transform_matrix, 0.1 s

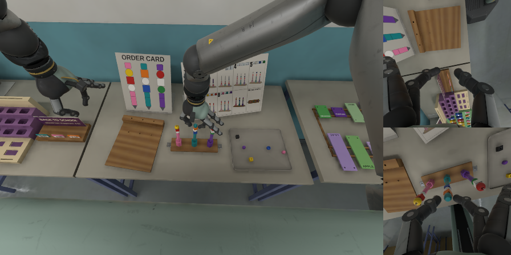R 480 3 195, -1 0 -100, -20 -98 0, 23, tips 0 -21 145, 23 102 130, 0 20 147, -23 103 129. L 446 377 333, 0 -1 -100, -95 30 0, 27, tips 0 23 144, 23 -100 131, 0 -22 146, -23 -102 129. Base. Head 2 59. Camera 124 5 762, 52 2 -86, 4 -100 0
right matrix: 0.980 -0.198 -0.014 0.480 -0.198 -0.980 0.003 0.003 -0.015 0.000 -1.000 0.195; gripper: 0.023; thumb: 0.000 -0.021 0.145; index: 0.023 0.102 0.130; middle: 0.000 0.020 0.147; ring: -0.023 0.103 0.129
left matrix: -0.298 -0.955 0.001 0.446 -0.955 0.298 -0.008 0.377 0.007 -0.004 -1.000 0.333; gripper: 0.027; thumb: 0.000 0.023 0.144; index: 0.023 -0.100 0.131; middle: 0.000 -0.022 0.146; ring: -0.023 -0.102 0.129
base: 0.000 0.000 0.000
head: 0.035 1.023

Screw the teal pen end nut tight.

right matrix: 0.964 0.266 -0.013 0.480 0.266 -0.964 0.005 0.003 -0.011 -0.008 -1.000 0.195; gripper: 0.024; thumb: 0.000 -0.022 0.145
left matrix: -0.298 -0.955 0.002 0.446 -0.955 0.298 -0.007 0.377 0.006 -0.004 -1.000 0.334; index: 0.023 -0.103 0.129
